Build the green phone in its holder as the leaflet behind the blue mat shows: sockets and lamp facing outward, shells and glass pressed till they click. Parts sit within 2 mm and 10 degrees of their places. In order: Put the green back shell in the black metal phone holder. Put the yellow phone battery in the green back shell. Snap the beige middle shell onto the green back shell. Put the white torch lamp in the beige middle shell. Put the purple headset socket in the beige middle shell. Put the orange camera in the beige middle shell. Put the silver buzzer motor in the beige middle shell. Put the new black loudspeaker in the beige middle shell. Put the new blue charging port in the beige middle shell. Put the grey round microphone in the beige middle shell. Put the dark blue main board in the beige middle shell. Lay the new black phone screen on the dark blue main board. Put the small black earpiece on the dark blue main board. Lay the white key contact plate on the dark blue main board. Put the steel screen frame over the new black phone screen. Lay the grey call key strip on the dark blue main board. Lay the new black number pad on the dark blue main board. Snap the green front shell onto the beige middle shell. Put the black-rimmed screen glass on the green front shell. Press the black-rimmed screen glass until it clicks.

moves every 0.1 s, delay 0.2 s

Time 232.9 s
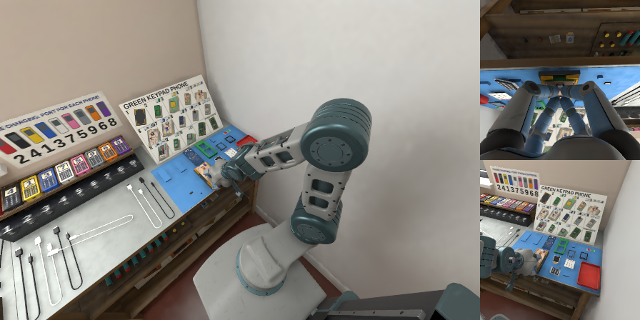C550 R477654357458580542410456493009t500485657i515500657m500513656r488500656e545549303

hold
R500498500
R500496500
R501493500
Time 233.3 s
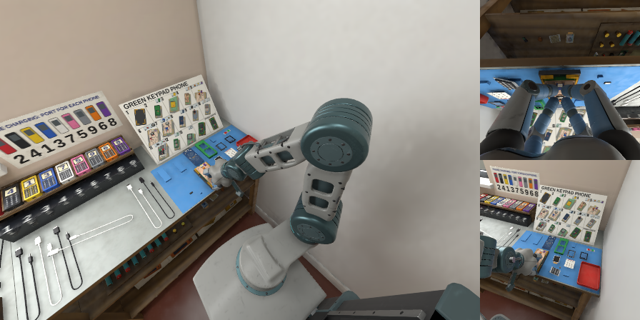C550 R477654357457580542410456493014t500483657i517500657m500516657r484500657e545549303

R501491500
R500491500
R499493500
hold
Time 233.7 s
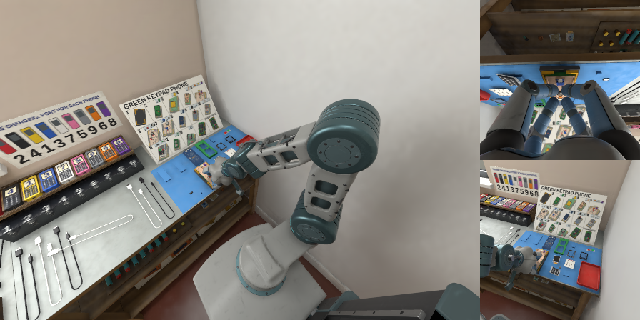C550 R477651357457580542410456493015t500483657i517500657m500517657r483500657e547548302

R500499500
hold
hold
R502500504499502500500i499500500m500499500r501500500
R504499508497505499500t500503498i494500497m500494497r506500497
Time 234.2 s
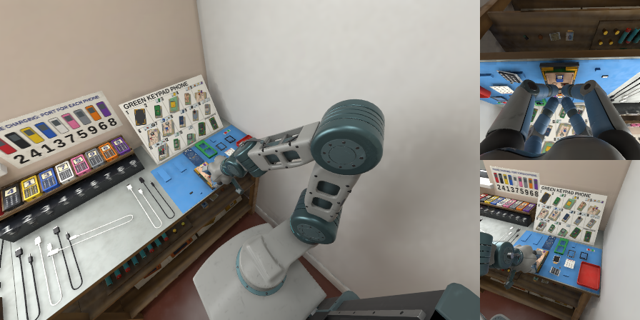C550 R477650357457580542410456493015t500483657i517500657m500517657r483500657e548548301

R506497515494509498500t500501500i499500500m500499500r501500500
R508496521491513498500t500504499i493500497m500493497r507500497
R511496527489517497500t500508496i488500493m500488493r513500493
R513497530489520496500t500512494i482500490m500482490r518500490
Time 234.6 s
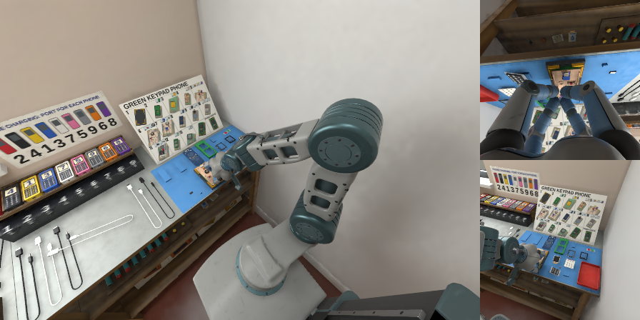C550 R479649362463583541410458504011t500484656i514500656m500514656r486500656e548548302

R513499532489522495500t500498502i504500503m500504503r495500503
R513502532490522495500t500496503m500505503r494500503e482508521
R513506531492521494500
R513510528493520494500i503500501
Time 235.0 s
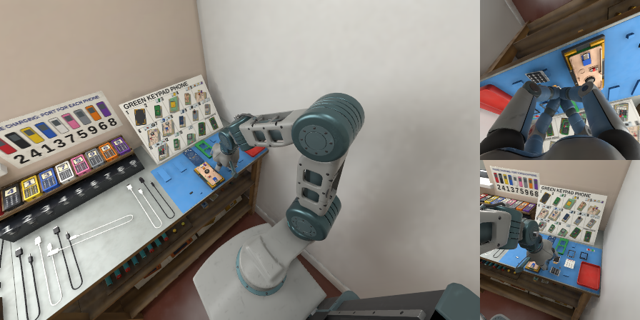C550 R485648374480591535414466537007t500487656i512500656m500512656r488500656e543549309

R509513525495518495500
R508515521496515496500
R506512514498510497500
R504508509499506498500
